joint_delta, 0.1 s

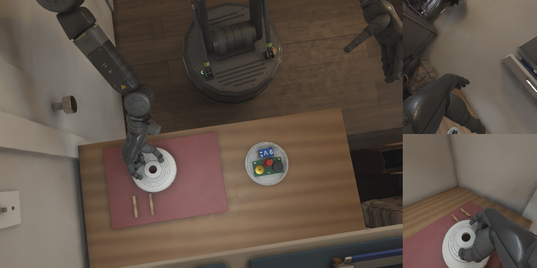R joints 38 72 -70 92 8 -42 147, 509 -495 884, 60 24 -76, 37 -93 0, 42, tips 15 8 124, 15 86 126, 6 43 75, -10 40 66, -21 39 60. L joints 11 17 -27 137 -13 -58 118, 455 71 1162, 65 -76 -5, -76 -65 4, 96, tips 15 12 123, 21 -106 124, 4 -106 125, -13 -107 122, -28 -104 102. Torso joints 383. Base. Camera 576 -360 1826, -12 4 -99, 30 95 0

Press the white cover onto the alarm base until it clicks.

R496485501483490503504501t501500500i500500500m500500500r500500500l499500499
